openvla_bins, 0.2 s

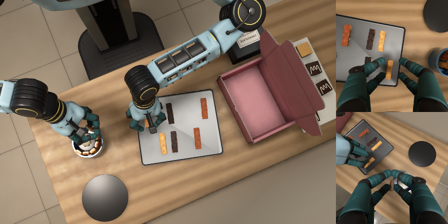R -211 50 877, 39 36 85, -59 81 -8, 0, tips 19 -7 130, 19 6 130, -19 10 132, -19 -12 132. L -64 27 972, -1 43 90, -96 26 -13, 27, tips 19 22 131, 19 -22 131, -19 -22 131, -19 22 131. Base. Camera 1060, 1 -13 -99

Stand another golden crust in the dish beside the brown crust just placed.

125 128 132 126 123 120 0 128 128 128 128 128 128 128 128 128 128 128 128 127 127 133 126 138 136 61 128 128 128 128 128 128 128 128 128 128 128 128 128 128 128
